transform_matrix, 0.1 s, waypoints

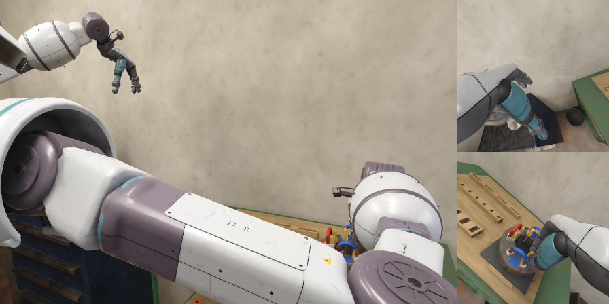R 578 -696 147, 5 1 -100, 100 7 5, 0, tips 21 43 153, 24 70 155, 9 55 79. L 771 180 592, 0 0 -100, -100 0 0, 119, tips 21 14 152, 30 -130 154, 6 -130 154. Base. Camera -310 -596 582, 93 30 -20, 30 -95 -3
right matrix: -0.066 0.997 0.049 0.578 0.998 0.066 0.009 -0.696 0.005 0.049 -0.999 0.147; gripper: 0.000; thumb: 0.021 0.043 0.153; index: 0.024 0.070 0.155; middle: 0.009 0.055 0.079
left matrix: 0.001 -1.000 0.001 0.771 -1.000 -0.001 0.000 0.180 0.000 -0.001 -1.000 0.592; gripper: 0.119; thumb: 0.021 0.014 0.152; index: 0.030 -0.130 0.154; middle: 0.006 -0.130 0.154
base: 0.000 0.000 0.000

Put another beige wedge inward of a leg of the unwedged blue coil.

right matrix: -0.072 0.997 0.037 0.578 0.997 0.072 0.002 -0.696 -0.001 0.037 -0.999 0.147; middle: 0.009 0.054 0.079
left matrix: 0.000 -1.000 0.000 0.771 -1.000 0.000 0.000 0.179 0.000 0.000 -1.000 0.592
